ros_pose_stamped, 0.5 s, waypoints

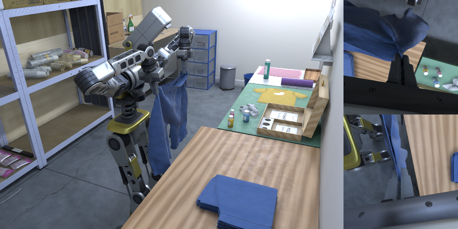R 250 -168 397, 5 24 -97, 100 -1 5, 3. L 251 175 397, 5 -15 -99, 0 99 -15, 3. Base. Camera 879 -1282 893, -40 81 -44, 90 43 -3
right_pose: {position: {x: 0.2504, y: -0.1679, z: 0.3975}, orientation: {x: -0.705, y: -0.698, z: -0.104, w: 0.070}}
right_gripper: {position: 0.0032}
left_pose: {position: {x: 0.2513, y: 0.1753, z: 0.3972}, orientation: {x: -0.001, y: 0.997, z: -0.077, w: 0.023}}
left_gripper: {position: 0.0030}
base: {forward: 0.0000, left: 0.0000, turn_left: 0.000}

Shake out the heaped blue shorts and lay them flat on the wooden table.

right_pose: {position: {x: 0.2633, y: -0.1675, z: 0.3503}, orientation: {x: -0.705, y: -0.698, z: -0.104, w: 0.072}}
right_gripper: {position: 0.0000}
left_pose: {position: {x: 0.2643, y: 0.1762, z: 0.3494}, orientation: {x: -0.001, y: 0.997, z: -0.076, w: 0.023}}
left_gripper: {position: 0.0008}
